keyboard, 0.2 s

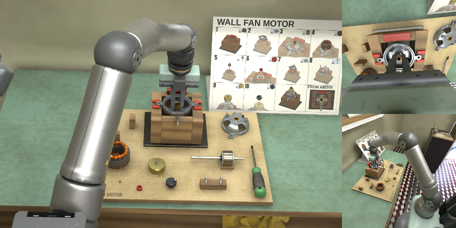R 63 1061 1277, -1 100 0, 100 1 1, 14. Base. Camera 1191, 3 65 76, 100 -4 0

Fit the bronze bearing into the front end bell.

> f8 x14
